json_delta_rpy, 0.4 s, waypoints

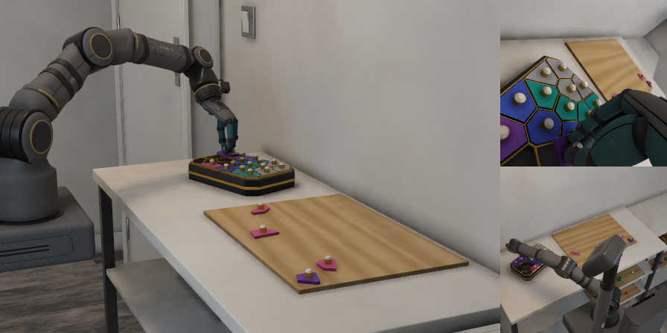R 547 175 82, 0 0 -100, 22 -98 0, 6, tips 13 30 104, 17 48 106, 3 50 105. Base. Camera -118 -1612 513, 36 90 -24, 93 -38 -1

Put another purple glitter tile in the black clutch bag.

{"arm": {"position": {"x": -0.9, "y": 7.8, "z": -4.1}, "rotation": {"roll": 0.3, "pitch": 0.1, "yaw": -0.8}, "grip": 0.00, "thumb": {"thumb_x": 1.0, "thumb_y": 4.0, "thumb_z": -1.0}, "index": {"index_x": 0.0, "index_y": -3.0, "index_z": -1.0}, "middle": {"middle_x": 0.5, "middle_y": -1.8, "middle_z": -0.9}}, "base": {"forward": 0.0, "left": 0.1, "turn_left": 0.0}}
